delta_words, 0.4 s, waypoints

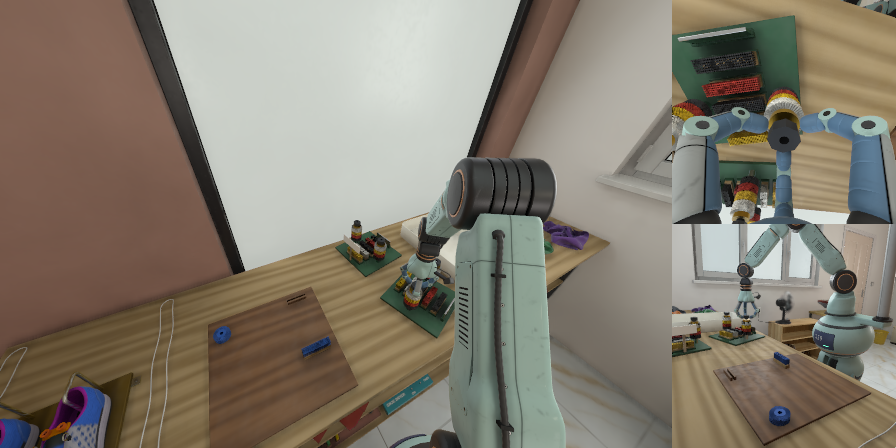R 282 645 515, 0 100 -1, -99 0 -15, 38, tips 0 -27 133, 24 14 133, -23 13 132. Base. Camera 780, 0 58 81, 100 0 0

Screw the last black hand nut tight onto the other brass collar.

R near 1 ccw 49 tipleft 1 close 6t500505500i495497500m504498501 B500500500
